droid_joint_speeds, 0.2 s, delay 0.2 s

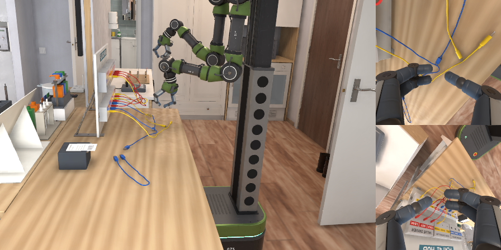R joints 34 -6 136 11 -87 -163, 423 -368 1133, 22 26 -94, -76 64 0, 20, tips 0 -19 130, 12 18 131, -12 18 131. L joints -23 -5 103 13 -109 40, 428 82 928, 39 7 -92, -88 -25 -40, 21, tips 0 19 129, 12 -18 130, -12 -19 131. Torso joints 788. Base. Camera 507 1911 1429, -12 -94 -31, -99 11 5

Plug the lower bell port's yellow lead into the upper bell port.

[0.00, 0.00, 0.00, 0.00, 0.00, 0.00, 0.84, 0.000, 0.000, 0.000, 0.000, 0.000, 0.000, 0.000, 0.000, 0.000, 0.10, 0.44, -0.90, 0.52, 0.07, 0.84, 0.83, 0.000, 0.000, 0.000, 0.000, 0.000, 0.000, 0.000, 0.000, 0.000, 0.000, 0.000, 0.000, 0.00]
